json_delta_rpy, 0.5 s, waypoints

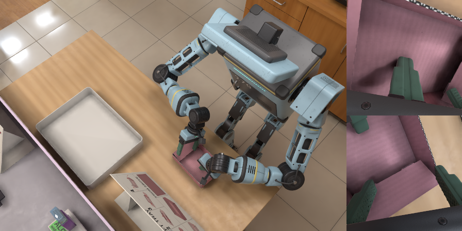R 459 -54 66, 46 10 -88, 87 -23 43, 84. L 454 43 15, 4 -42 -91, 1 -91 42, 0. Base. Camera 916 399 1519, -32 -38 -87, -72 69 -3

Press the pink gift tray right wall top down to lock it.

{"right": {"position": {"x": 4.0, "y": -6.0, "z": -14.2}, "rotation": {"roll": -3.1, "pitch": -3.9, "yaw": -0.3}, "grip": 0.77}, "left": {"position": {"x": -0.1, "y": -1.1, "z": -12.8}, "rotation": {"roll": 0.5, "pitch": 0.1, "yaw": -0.1}}, "base": {"forward": 0.1, "left": 0.1, "turn_left": 0.0}}
